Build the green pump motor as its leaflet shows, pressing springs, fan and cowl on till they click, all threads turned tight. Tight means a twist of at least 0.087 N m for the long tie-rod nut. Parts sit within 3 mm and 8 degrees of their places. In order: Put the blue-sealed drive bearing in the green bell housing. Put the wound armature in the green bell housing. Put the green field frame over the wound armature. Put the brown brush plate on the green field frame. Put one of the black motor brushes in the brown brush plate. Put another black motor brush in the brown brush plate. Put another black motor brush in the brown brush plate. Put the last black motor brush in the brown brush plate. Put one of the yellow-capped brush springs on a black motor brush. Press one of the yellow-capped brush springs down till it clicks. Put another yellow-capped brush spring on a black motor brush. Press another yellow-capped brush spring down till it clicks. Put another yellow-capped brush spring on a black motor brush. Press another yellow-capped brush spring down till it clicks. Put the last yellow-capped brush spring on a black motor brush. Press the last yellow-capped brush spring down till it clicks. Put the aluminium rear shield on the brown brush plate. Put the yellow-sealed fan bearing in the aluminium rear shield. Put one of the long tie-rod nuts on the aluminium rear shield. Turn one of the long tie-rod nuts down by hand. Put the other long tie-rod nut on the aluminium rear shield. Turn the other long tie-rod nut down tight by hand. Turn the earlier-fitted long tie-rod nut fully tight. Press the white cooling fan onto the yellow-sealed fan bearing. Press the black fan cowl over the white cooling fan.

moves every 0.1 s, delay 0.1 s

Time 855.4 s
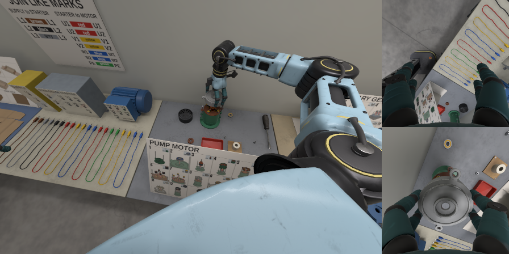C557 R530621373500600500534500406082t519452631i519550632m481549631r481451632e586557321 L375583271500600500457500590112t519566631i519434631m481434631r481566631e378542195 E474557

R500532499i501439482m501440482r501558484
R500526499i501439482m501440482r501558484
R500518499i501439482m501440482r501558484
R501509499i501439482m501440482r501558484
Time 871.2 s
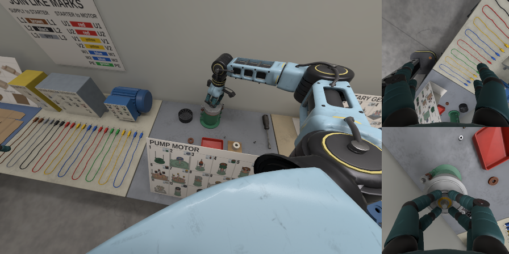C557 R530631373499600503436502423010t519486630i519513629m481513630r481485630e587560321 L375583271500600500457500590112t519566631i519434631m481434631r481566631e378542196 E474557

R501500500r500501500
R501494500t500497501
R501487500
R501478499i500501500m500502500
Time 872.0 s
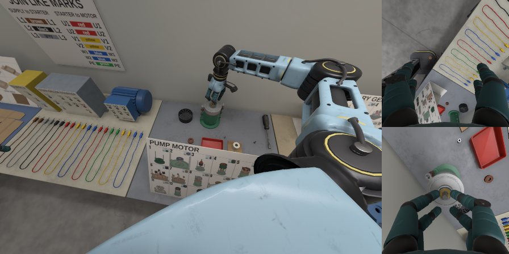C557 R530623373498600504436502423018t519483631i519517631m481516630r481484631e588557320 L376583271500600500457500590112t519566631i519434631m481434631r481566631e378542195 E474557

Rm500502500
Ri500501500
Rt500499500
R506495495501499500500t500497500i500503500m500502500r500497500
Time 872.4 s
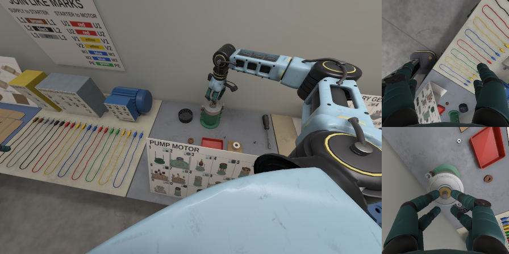C557 R530623373499600503436502423019t518483631i519518631m481518631r481482631e588557320 L375583271500600500457500590112t519566631i519434631m481434631r481566631e378542195 E474557

R513488488501496500500
R526485478501491501500r500498500
R541490468501484503500
R552500463501477504500
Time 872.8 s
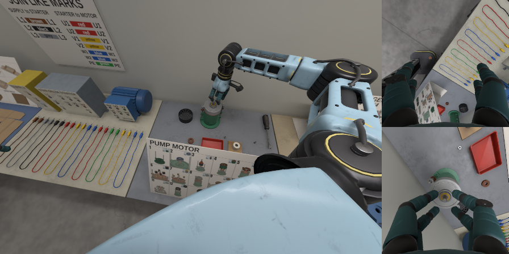C557 R535619368498600505441502419024t518480631i519520631m481519631r481480631e593556317 L376583271500600500457500590112t519566631i519434631m481434631r481566631e378542195 E474557

R557511461501471505500
R558520462501467505500
R557526464501465506500
R555530465500464506500
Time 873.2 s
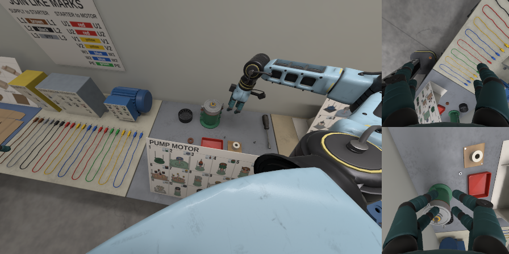C557 R554623356490599505472502404024t518480631i519520631m481520631r481480631e608552301 L375583271500600500457500590112t519566631i519434631m481434631r481566631e377542196 E474557

R553533466500463506500
R551536466499463506500e513492469
R549538466499465506500e508498478
R545542466498468505500
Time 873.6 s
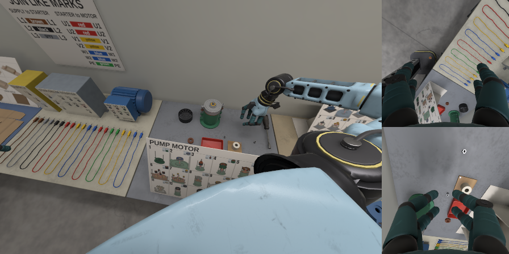C557 R571635344482598498514501401025t518480631i519520631m481520631r481480631e615548286 L375583271500600500457500590112t519566631i519434631m481434631r481566631e377542196 E474557

R541545468498471504500
R534544472498477503500
R525538479499484502500
R516527486500491501500
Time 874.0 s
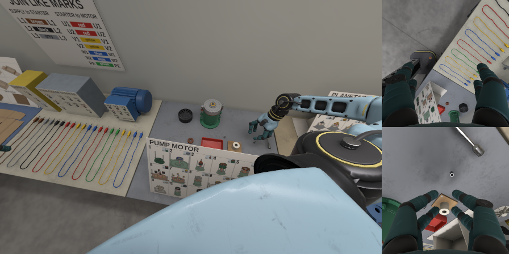C557 R585650334479597489545500411025t518480631i519520631m481520631r481480631e616548283 L375583271500600500457500590112t519566631i519434631m481434631r481566631e377542196 E474557

hold
hold
hold
hold
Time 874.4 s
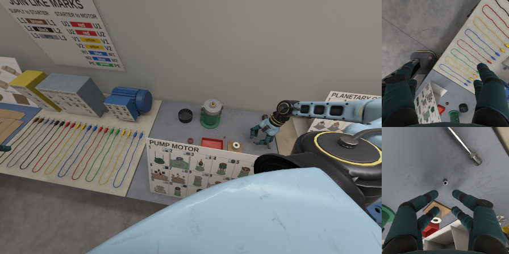C557 R588655331479597488549500413025t518480631i519520631m481520631r481480631e615549285 L375583271500600500457500590112t519566631i519434631m481434631r481566631e377542196 E474557

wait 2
R500500499
R500507499
R499519499
R499528499
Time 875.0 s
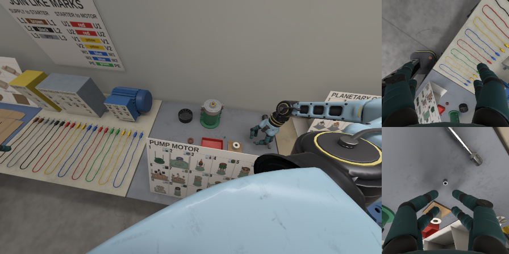C557 R587657331479597488549500413025t518480631i519520631m481520631r481480631e615549285 L375583271500600500457500590112t519566631i519434631m481434631r481566631e377542196 E474557

R500530499
R501524499
hold
hold
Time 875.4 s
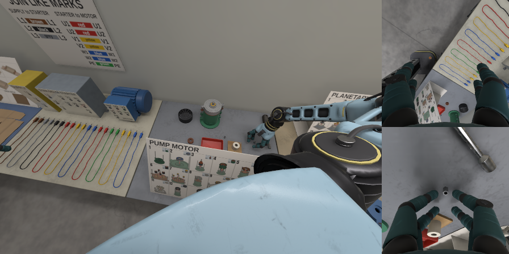C557 R587666331479597488549500413025t518480631i519520631m481520631r481480631e613553291 L375583271500600500457500590112t519566631i519434631m481434631r481566631e377542196 E474557

R500500498
hold
hold
Rt500504500i500495500m500496500r500505500
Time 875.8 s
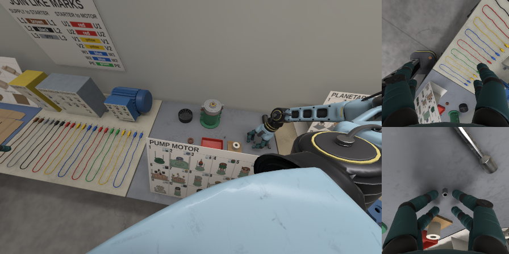C557 R587667331479597488549500413025t518480631i519520631m481520631r481480631e613553292 L375583271500600500457500590112t519566631i519434631m481434631r481566631e377542196 E474557

hold
Rt500504500i500495500m500496500r500505500
Rt500504500i500495500m500496500r500505500
Rt500504500i500495500m500496500r500505500
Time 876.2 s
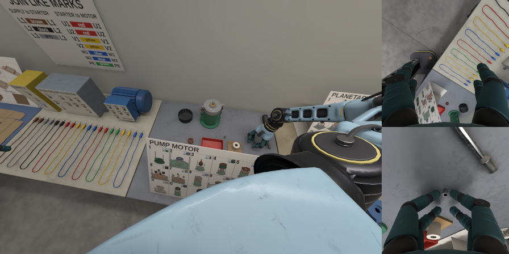C557 R587667331479597488549500413015t518484631i519515631m481516631r481485631e613553292 L375583271500600500457500590112t519566631i519434631m481434631r481566631e377542196 E474557

Rt500504500i500495500m500496500r500505500
Rt500504500i500495500m500496500r500505500
Rt500502500i500497500m500496500r500505500
Rt500499500i500500499m500496500r500505500
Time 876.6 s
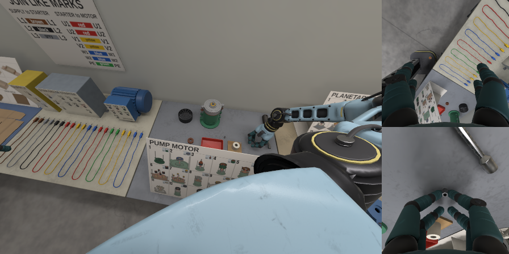C557 R587667331479597488549500413007t518488631i519511632m481511631r481491631e613553292 L375583271500600500457500590112t519566631i519434631m481434631r481566631e377542196 E474557

Ri500500499m500496500r500505500
Rm500496500
Rm500496500
Rt500505498i500492497m500494497r500507496
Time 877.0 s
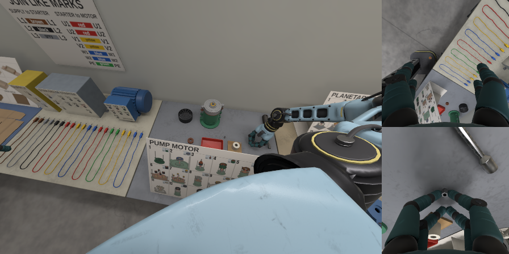C557 R587667331479597488549500413009t518486631i519512631m481508631r481494632e613553292 L375583271500600500457500590112t519566631i519434631m481434631r481566631e377542196 E474557

Rt500513494i500481491m500482490r500519489
Rt500519491i500472484m500473483r500529481
Rt500519490i500471482m500472481r500529480
R500497499
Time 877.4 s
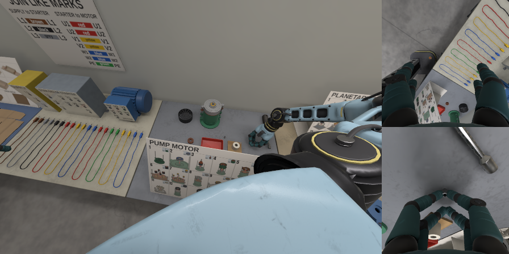C557 R587667331479597488549500413004t518489630i519509630m481506630r481496630e613553292 L375583271500600500457500590112t519566631i519434631m481434631r481566631e377542196 E474557

R499486500500497500500t500518491
R497472500500493500500
R493460503500481500500i500471482
R489455506500469500500
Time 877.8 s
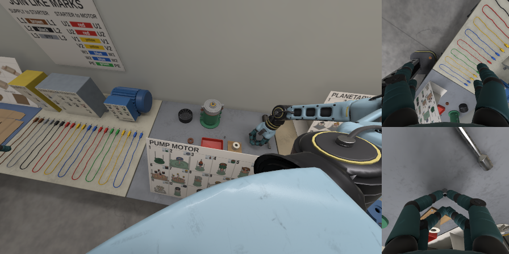C557 R587661331479597487554500416004t518490629i519509630m481506630r481496630e613552290 L375583271500600500457500590112t519566631i519434631m481434631r481566631e377542196 E474557

R486457510500461500500
R485462513500458500500
R484468515499457500500
R484472517499456500500
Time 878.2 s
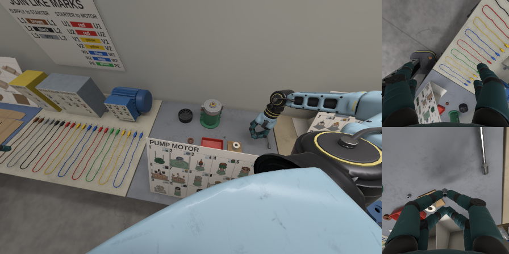C557 R582647335487597480585500447004t518490629i519509630m481506630r481496630e614550288 L375583271500600500457500590112t519566631i519434631m481434631r481566631e377542196 E474557

R484476517500456500500
R484478518500457500500
R483480519500457500500
R483482519500457500500
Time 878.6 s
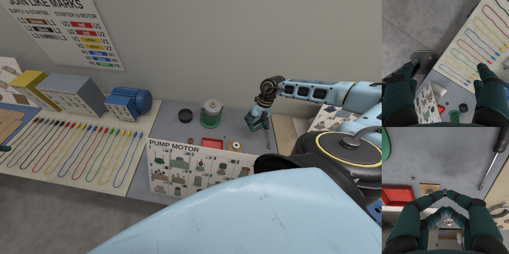C557 R577639341499597476600500496004t518490629i519509630m481506630r481496630e612551293 L375583271500600500457500590112t519566631i519434631m481434631r481566631e377542196 E474557

R483484520500457500500
R483486520500457500500
R483486521500457500500
R483487521500457500500
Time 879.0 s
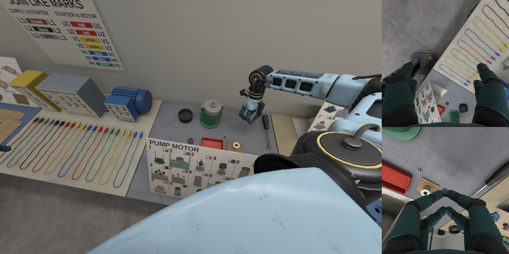C557 R572633348511597478589500546004t518490629i519509630m481506630r481496630e608554300 L375583271500600500457500590112t519566631i519434631m481434631r481566631e378542196 E474557

R483488522500457500500e486501520
R483489521500457500500
R482489523500457500500
R482489524500457500500
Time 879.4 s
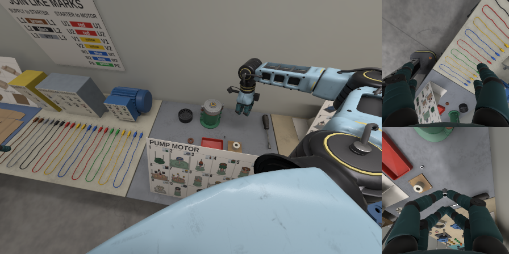C557 R566629356520597486555501584004t518490629i519509630m481506630r481496630e603555307 L375583271500600500457500590112t519566631i519434631m481434631r481566631e378542195 E474557

R481490525501458500500
R479490527501458500500
R477490529500458500500
R476490530500459500500
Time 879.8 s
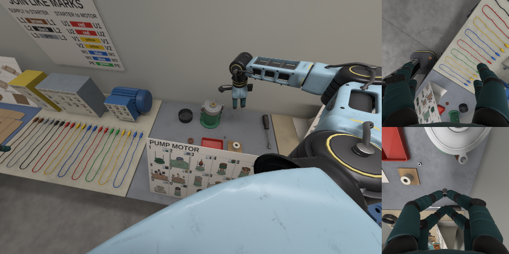C557 R559626366524597498508500600004t518490629i519509630m481506630r481496630e598555312 L375583271500600500457500590112t519566631i519434631m481434631r481566631e378542195 E474557

R477491528500466500500
R481493524501474500500
R488495515501485500500
Rt500517492i500470481
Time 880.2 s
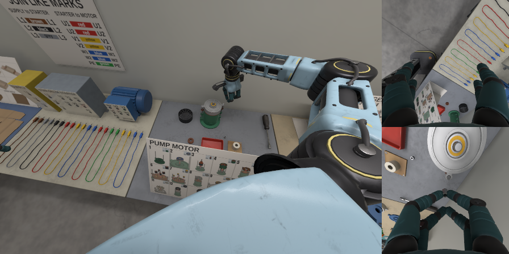C557 R552623376524597507469501595004t518490629i519509630m481506630r481496630e592555317 L375583271500600500457500590112t519566631i519434631m481434631r481566631e378542195 E474557

R499499501
hold
hold
hold
R496506498500499501500
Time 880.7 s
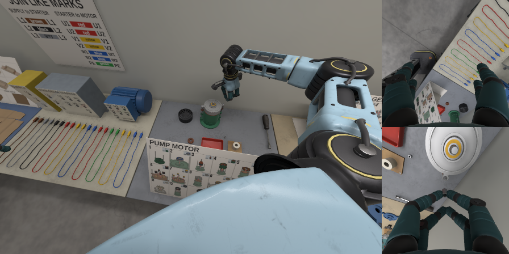C557 R551623377523597508466500594004t518489630i519509630m481506630r481496630e591555318 L375583271500600500457500590112t519566631i519434631m481434631r481566631e378542195 E474557

R492512497
R492516496
R495516497
R498512498
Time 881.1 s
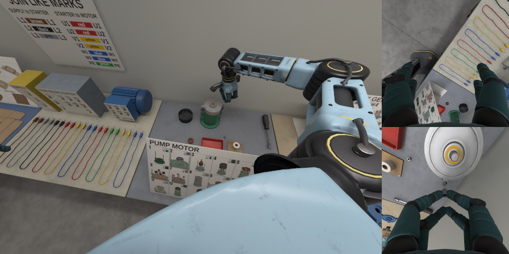C557 R549626376523597508465500594004t518489630i519509630m481506630r481496630e590556319 L375583271500600500457500590112t519566631i519434631m481434631r481566631e378542195 E474557

R500508499
R500504499
hold
hold
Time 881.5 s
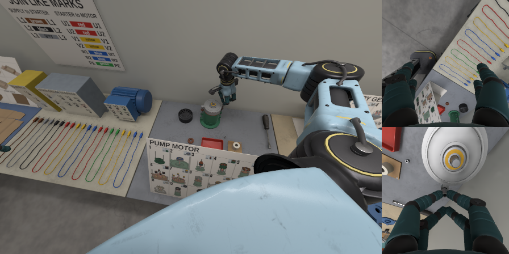C557 R548630376523597508465500594004t518489630i519509630m481506630r481496630e589558319 L375583271500600500457500590112t519566631i519434631m481434631r481566631e378542195 E474557

hold
Rt500514494i500477487m500478487r500522486
Rt500505498i500492496m500492496r500508496
Rt500499500i500501500m500501500r500499500
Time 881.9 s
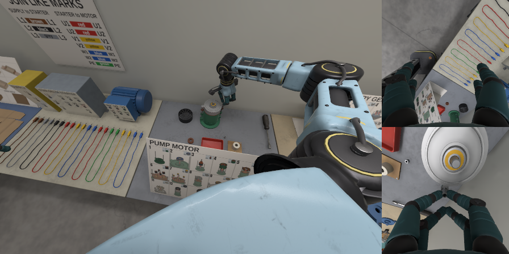C557 R548630376522597508465500594004t518489630i519509630m481506630r481496631e589558319 L375583271500600500457500590112t519566631i519434631m481434631r481566631e378542195 E474557

Rt500497500i500503500m500503500r500497500
Rt500495500i500504500m500504500r500496500
R501500499
Rt500498500i500503500m500506500r500494500
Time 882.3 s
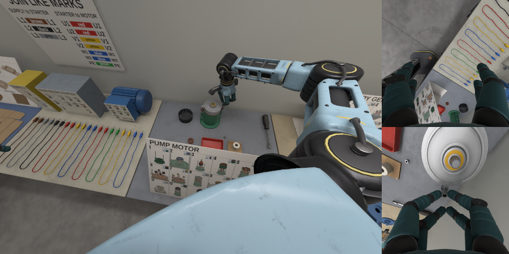C557 R548630376522597508465500594011t518485630i519512631m481509631r481493631e589558319 L375583271500600500457500590112t519566631i519434631m481434631r481566631e378542195 E474557

Rt500501500r500492500
Ri500502500m500504500r500493500
Rt500500501m500503500
R501500498
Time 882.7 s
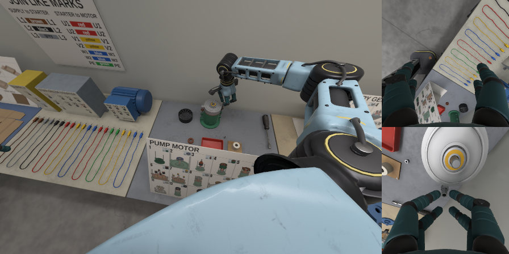C557 R548630376522597508465500594015t518484630i519515631m481515631r481486631e589558319 L375583271500600500457500590112t519566631i519434631m481434631r481566631e378542195 E474557

Ri500501500
Rr500499500
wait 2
Rt500505500i500496500m500496500r500505500
hold
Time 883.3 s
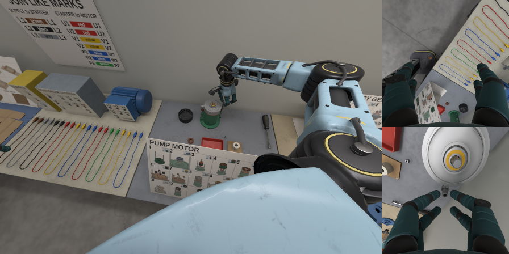C557 R548630376522597508465500594016t518484631i519516631m481516631r481484631e589558319 L375583271500600500457500590112t519566631i519434631m481434631r481566631e378542195 E474557

Rt500505500
Rt500501500i500496500m500496500r500505500
Ri500496500m500496500r500505500
Ri500501500r500505500
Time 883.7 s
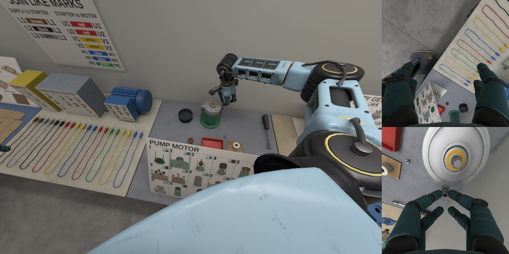C557 R548630376522597508465500594009t518487632i519512631m481512631r481490631e589558319 L375583271500600500457500590112t519566631i519434631m481434631r481566631e378542195 E474557

Ri500501500m500496500r500505500
Rm500496500r500504500
Rm500496500
Rm500496500
Rt500507497i500491496m500492496r500510495
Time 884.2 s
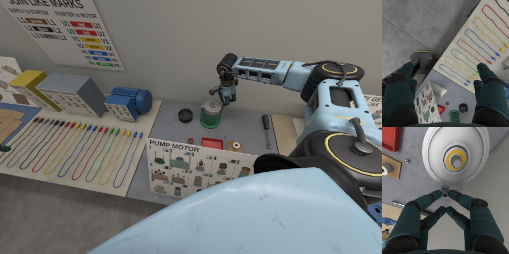C557 R548630376522597508465500594010t518487632i519513631m481508631r481494632e589558319 L375583271500600500457500590112t519566631i519434631m481434631r481566631e378542195 E474557

Rt500514494i500481492m500483491r500519490
Rt500518491i500476487m500477485r500525484
hold
R501499498500512500500
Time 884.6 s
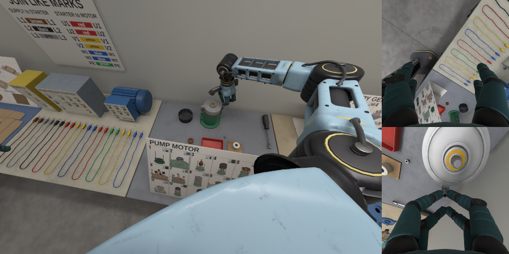C557 R548630376522597508465500594004t518490630i519510630m481506630r481496631e589558319 L375583271500600500457500590112t519566631i519434631m481434631r481566631e378542195 E474557

R501498495500533500500e491499506
R501498493500551500500e488499508
R500498491500561500500
R499498491500564500500
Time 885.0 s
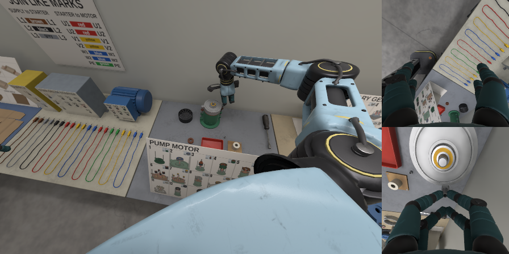C557 R549630374524597499504500600004t518490630i519510630m481506630r481496631e587557320 L375583271500600500457500590112t519566631i519434631m481434631r481566631e378542195 E474557

R497498491500565500500
R496499492500566500500
R494499493500566500500
R493498495500565500500
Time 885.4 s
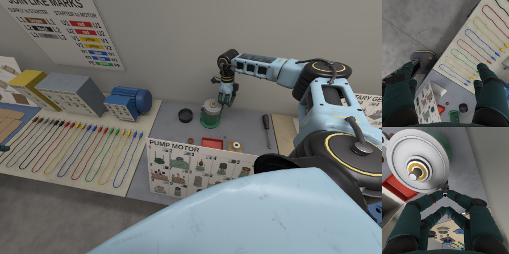C557 R547630371516597482573500569004t518490630i519510630m481506630r481496631e585558322 L376583271500600500457500590112t519566631i519434631m481434631r481566631e378542195 E474557

R492498496500565500500
R492498497500565500500
R492498499500565500500
R492499500500565500500
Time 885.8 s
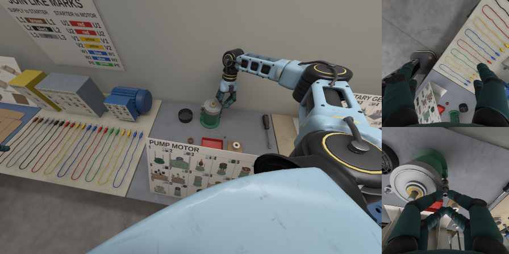C557 R544630370499597476600500499004t518490630i519510630m481506630r481496631e586560321 L375583271500600500457500590112t519566631i519434631m481434631r481566631e378542195 E474557

R492498502500565500500e513496492
R493498503500565500500
R494498505500565500500
R496498506500565500500
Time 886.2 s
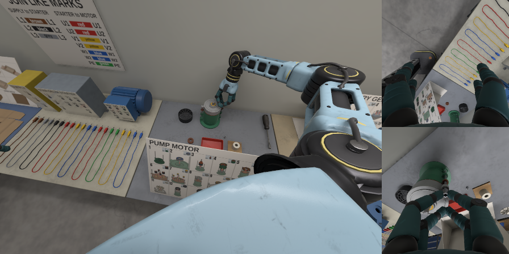C557 R541630371483597483571500429004t518490630i519510630m481506630r481496630e590559318 L375583271500600500457500590112t519566631i519434631m481434631r481566631e377542195 E474557

R497498507500565500500
R498498507500565500500
R500498507500565500500t501515493i500476487
R501498507500565500500
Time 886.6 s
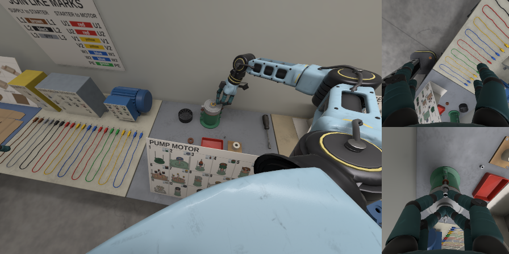C557 R540630374476597500501500400004t518490630i519510630m481506630r481496631e596558314 L375583271500600500457500590112t519566631i519434631m481434631r481566631e378542195 E474557

R503498507500565500500
R504498506500566500500
R506498505500566500500
R507498504500566500500e498498502
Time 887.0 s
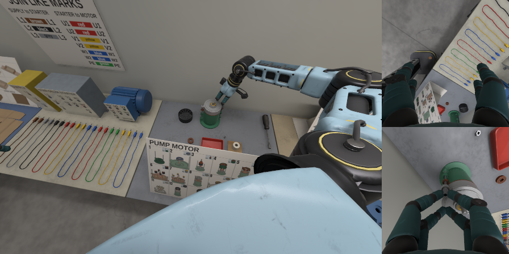C557 R541630377483597516431500428004t519490630i519510630m481506630r481496630e598557311 L375583271500600500457500590112t519566631i519434631m481434631r481566631e378542195 E474557

R508498502500565500500e495498505
R508498501501565500500
R508498499501565500500
R507498498500554500500
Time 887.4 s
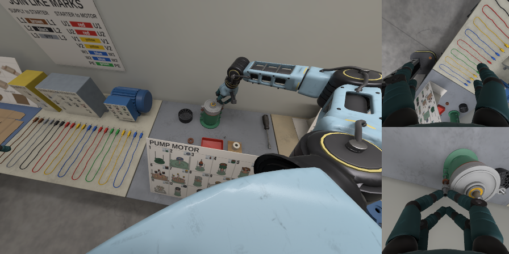C557 R544630379499597524400500496004t519490630i519510630m481506630r481496630e598557312 L375583271500600500457500590112t519566631i519434631m481434631r481566631e378542195 E474557

R504498498500534500500
hold
hold
hold
